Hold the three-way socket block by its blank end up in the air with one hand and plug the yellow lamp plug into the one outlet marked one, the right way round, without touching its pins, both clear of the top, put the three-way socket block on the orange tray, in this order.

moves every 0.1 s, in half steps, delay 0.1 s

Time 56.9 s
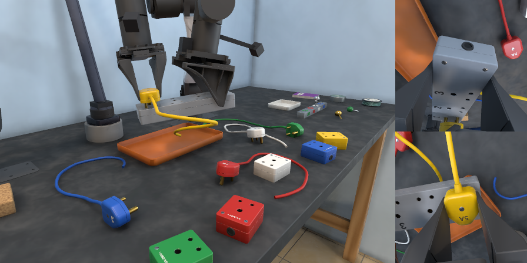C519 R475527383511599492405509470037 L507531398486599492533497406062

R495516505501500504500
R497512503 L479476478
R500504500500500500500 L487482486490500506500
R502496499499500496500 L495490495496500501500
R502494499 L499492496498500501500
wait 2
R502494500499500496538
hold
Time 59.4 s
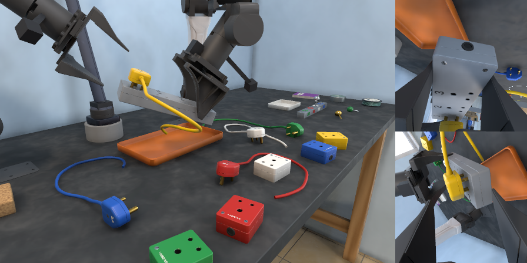C519 R460511379576558531442581491075 L495538397439578484534508406062

R476500498512504478500 L465498491493500529500
R486500498506504485500 L475496494493500521500
R494500500502502492500
hold
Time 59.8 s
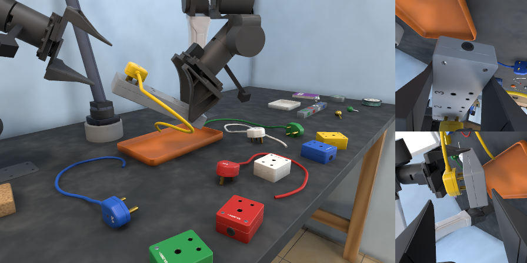C519 R457511379582548532450587496075 L492539397432572483534510406062

hold
R506512493502496500500
R511520490501494502500
R516522494501494502500
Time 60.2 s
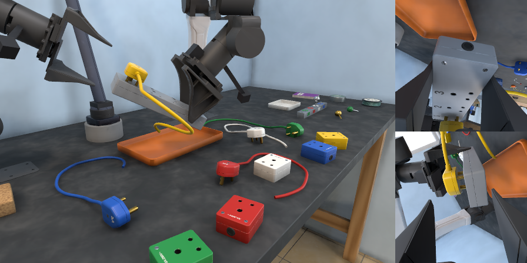C519 R457512378581549534450586496075 L492539397432572483534510406062

R519520505501496502500
R528524511
R537528516
R544534522
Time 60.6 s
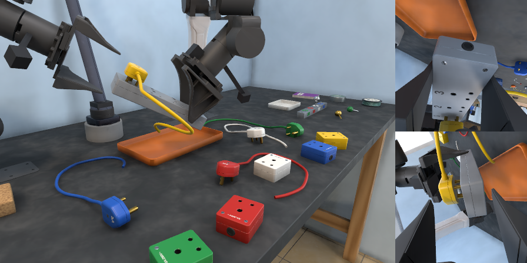C519 R462516380580549535449586496075 L492539397432572483534510406062

R547534525
R542532521
R535528517
R520522509
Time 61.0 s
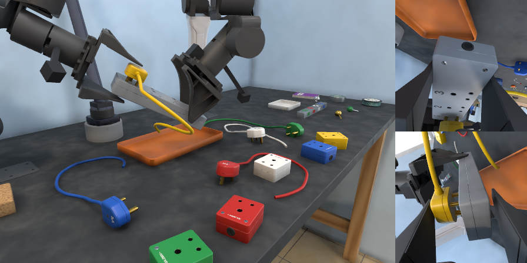C519 R470521383580549536449586495075 L492539397432572483534510406062

hold
hold
hold
R501510502500502500460
R500512502500502500460
